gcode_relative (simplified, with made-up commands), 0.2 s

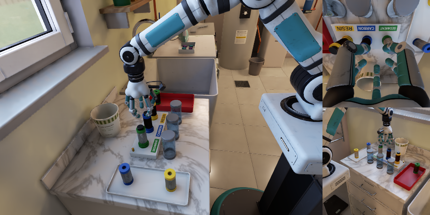R 656 -56 186, -1 0 -100, 87 49 0, 51, tips 0 -36 146, 35 -10 147, 21 26 147, -17 26 147, -35 -9 147. Base. Camera 479 557 650, 12 -80 -59, -99 -9 -8

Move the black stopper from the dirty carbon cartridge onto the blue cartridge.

G91 G1 X-2.4 Y-27.5 Z-5.8 A0.0 B0.0 C0.0 S51.8
M100 (thumb) 0.0 1.2 0.1
M100 (middle) -1.0 0.3 0.3
M100 (little) 0.9 -0.5 0.4
